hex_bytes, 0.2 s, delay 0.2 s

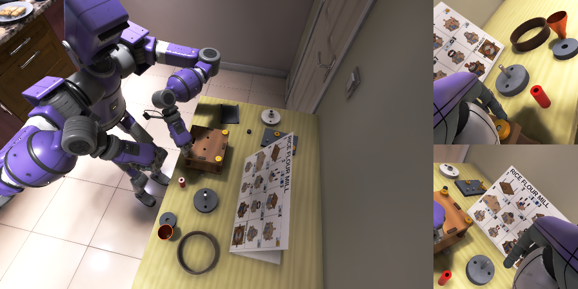R -199 624 333, 0 100 0, 99 0 13, 28, tips 15 17 124, 15 76 125, 6 44 74, -10 40 66. L -134 812 511, 1 100 -1, -59 1 81, 28, tips 15 -19 125, 15 -80 125, 7 -44 74, -10 -40 66. Base. Camera 1786, 1 83 55, 100 -1 0

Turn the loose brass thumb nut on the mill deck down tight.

800800800800800800B59800800800800800800800800800800800800800838807800800800CA68008008007FF8257F7800800800800800800800800800
